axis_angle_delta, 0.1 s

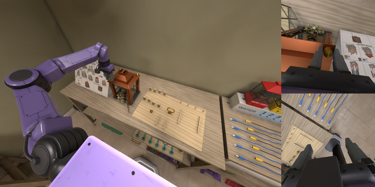R 462 -479 400, 0 0 -100, -71 -71 0, 94. L 500 477 226, 0 0 -100, 0 100 0, 30. Base. Head 26 50. Camera 119 34 693, 58 28 -77, 44 -90 0

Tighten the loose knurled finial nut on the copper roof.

right position: 0.0 0.0 0.0
left position: 0.0 0.0 0.0; rotation: 0.00 0.00 -1.00 33.1; gripper: 0.0
base: 0.0 0.0 0.0
